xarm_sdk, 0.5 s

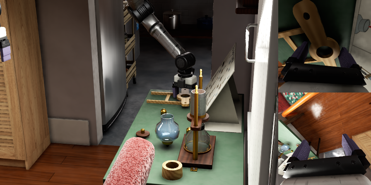R 537 12 379, 0 0 -100, 0 -100 0, 94. L -188 466 25, 0 1 -100, 14 99 1, 89. Base. Camera 1733 1199 845, -83 -42 -36, -44 90 -3
right.set_servo_cartesian([537.4, 12.3, 379.3, 180.0, 0.0, 0.0])
right.set_gripper_position(850)
left.set_servo_cartesian([-187.6, 465.6, 25.1, 179.7, -0.2, 171.9])
left.set_gripper_position(808)
base.move(0.0, 0.0, 0.0)

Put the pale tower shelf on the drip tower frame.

left.set_servo_cartesian([-187.8, 465.5, 25.2, 179.7, -0.2, 171.9])
left.set_gripper_position(588)
base.move(0.0, -0.1, 0.0)
